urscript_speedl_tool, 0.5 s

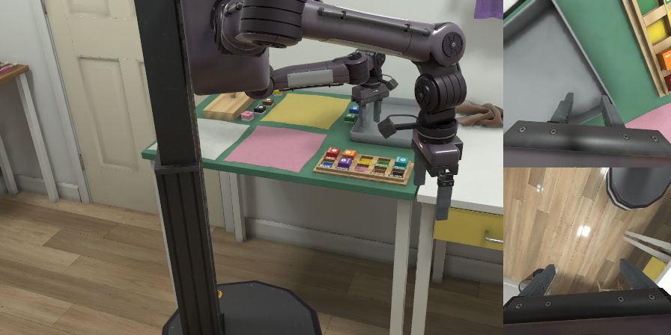R 288 597 920, 0 100 0, -7 0 100, 110. L 315 797 1679, 0 100 0, -86 0 -50, 45. Base. Camera 862, -3 49 87, 100 7 0

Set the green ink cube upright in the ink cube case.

speedl(in_tool([0.000, 0.000, 0.000, 0.00, 0.00, 0.00]), a=5) # right
rq_move(0) # right
speedl(in_tool([-0.139, -0.038, -0.001, 0.00, 0.00, -0.67]), a=5) # left
rq_move(150) # left
set_base([0.000, 0.000, 0.000])
